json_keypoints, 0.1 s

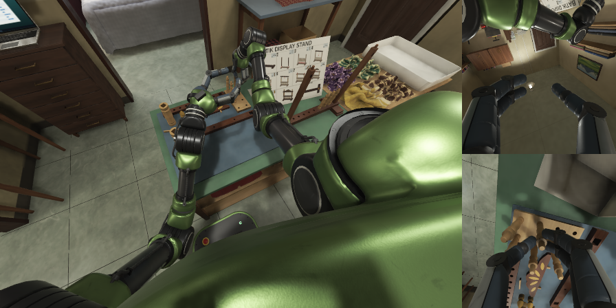R 767 -406 117, 0 0 -100, -94 -35 0, 9, tips 0 -12 146, 12 13 147, -12 14 147. L 492 -222 362, 24 -94 23, 91 30 27, 39, tips 0 29 145, 12 -28 146, -12 -27 146. Base. Head -26 61. Camera 93 -30 673, 43 -21 -88, -43 -90 0
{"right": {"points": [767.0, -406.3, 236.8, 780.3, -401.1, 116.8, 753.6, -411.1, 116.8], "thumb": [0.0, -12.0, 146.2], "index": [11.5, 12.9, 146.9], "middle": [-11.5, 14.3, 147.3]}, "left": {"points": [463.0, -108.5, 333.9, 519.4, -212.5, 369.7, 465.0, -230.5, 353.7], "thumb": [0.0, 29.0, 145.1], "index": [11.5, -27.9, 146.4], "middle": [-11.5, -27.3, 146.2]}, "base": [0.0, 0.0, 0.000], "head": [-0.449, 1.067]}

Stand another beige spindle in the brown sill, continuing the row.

{"right": {"points": [767.0, -406.3, 236.6, 776.2, -402.5, 116.6, 757.5, -409.6, 116.6], "thumb": [0.0, -10.0, 145.2], "index": [11.5, 11.9, 145.9], "middle": [-11.5, 12.4, 146.3]}, "left": {"points": [463.1, -108.5, 333.8, 519.6, -212.5, 369.6, 465.0, -230.6, 353.6], "thumb": [0.0, 29.3, 145.0], "index": [11.5, -27.5, 146.3], "middle": [-11.5, -27.4, 146.1]}, "base": [0.0, 0.1, 0.000], "head": [-0.447, 1.067]}
